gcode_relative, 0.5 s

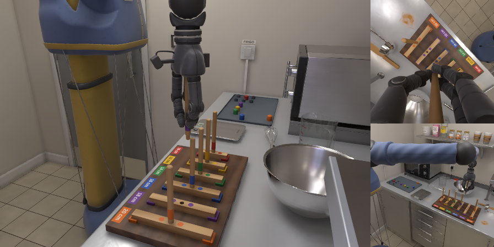R 649 -770 257, 2 -1 -100, -57 82 -2, 0, tips 0 -11 176, 15 7 178, -15 5 177. Base. Camera 808 -1372 498, -25 89 -38, 96 27 0

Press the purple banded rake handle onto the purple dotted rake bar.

G91 G1 X-0.5 Y-41.4 Z-102.7
